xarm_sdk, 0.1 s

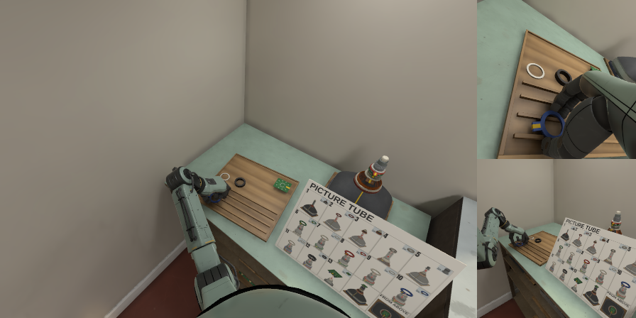R 531 353 27, 0 0 -100, 84 -53 0, 45, tips 19 25 148, 31 89 149, 8 88 149, -13 49 74. Base. Camera 103 35 819, 62 30 -72, 43 -90 0
arm.set_servo_cartesian([530.8, 352.9, 26.8, -179.8, -0.1, 57.7])
arm.set_gripper_position(329)
arm.move_thumb(19.2, 25.2, 148.3)
arm.move_index(30.5, 89.4, 149.5)
arm.move_middle(8.4, 88.4, 149.3)
arm.move_ring(-13.4, 48.5, 74.1)
base.move(0.0, 0.0, 0.0)

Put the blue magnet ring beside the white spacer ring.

arm.set_servo_cartesian([530.8, 353.0, 27.7, -179.9, 0.0, 57.6])
arm.set_gripper_position(218)
arm.move_thumb(20.0, 35.5, 146.7)
arm.move_index(29.7, 83.4, 148.6)
arm.move_middle(8.4, 83.4, 148.0)
arm.move_ring(-13.4, 49.5, 71.1)
base.move(-0.1, 0.0, 0.0)
